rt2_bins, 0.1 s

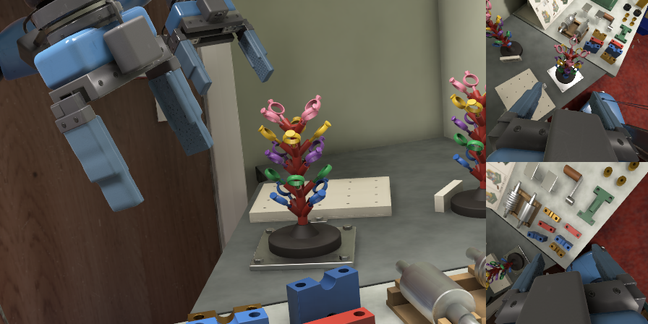R 433 -205 213, 34 1 -94, -46 -87 -18, 94. L 468 218 228, 40 -51 -76, -79 -62 0, 94. Base. Camera 548 -781 350, -8 97 -24, 99 5 -11

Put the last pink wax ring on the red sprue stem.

1 128 128 128 128 128 128 0 128 128 128 128 128 128 0 128 128 128
